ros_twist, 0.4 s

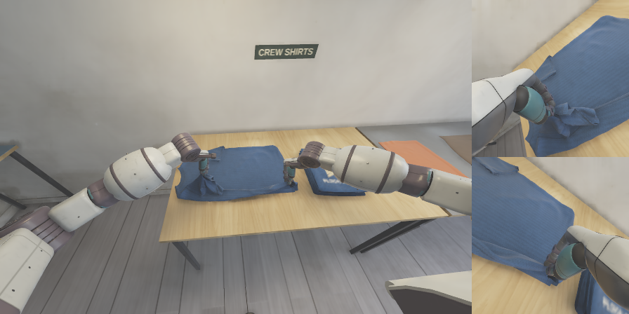R 595 -327 69, -24 1 -97, 97 0 -24, 0, tips 17 48 154, 30 61 154, 5 64 155. L 636 107 128, -16 2 -99, -98 10 16, 0, tips 21 -55 150, 29 -69 154, 6 -66 152. Base. Head -5 45. Camera 118 -7 745, 70 -6 -71, -9 -100 0

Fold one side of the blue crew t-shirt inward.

right_twist: {linear: {x: 0.036, y: -0.003, z: -0.015}, angular: {x: 0.01, y: 0.14, z: 0.00}}
right_gripper: {position: 0.000}
right_thumb: {thumb_x: 0.000, thumb_y: 0.000, thumb_z: 0.000}
right_index: {index_x: 0.000, index_y: 0.000, index_z: 0.000}
right_middle: {middle_x: 0.000, middle_y: 0.000, middle_z: 0.000}
left_twist: {linear: {x: 0.095, y: 0.003, z: -0.064}, angular: {x: 0.01, y: 0.10, z: 0.00}}
left_gripper: {position: 0.000}
left_thumb: {thumb_x: 0.000, thumb_y: 0.000, thumb_z: 0.000}
left_index: {index_x: 0.000, index_y: 0.000, index_z: 0.000}
left_middle: {middle_x: 0.000, middle_y: 0.000, middle_z: 0.000}
cmd_vel: {linear: {x: 0.000, y: 0.000}, angular: {z: 0.000}}
head: {pan: 0.00, tilt: 0.00}
